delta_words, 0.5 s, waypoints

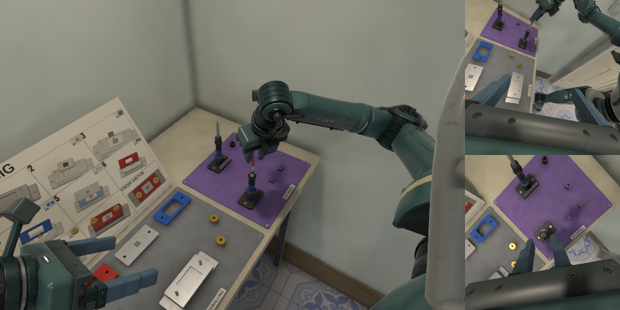R 55 513 544, -12 95 28, 90 -1 43, 29. L -160 411 212, 66 55 51, 73 -31 -60, 110. Base. Camera 693, 0 69 73, 100 0 0

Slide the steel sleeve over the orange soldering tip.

R right 43 up 16 away 25 cw 1 L right 0
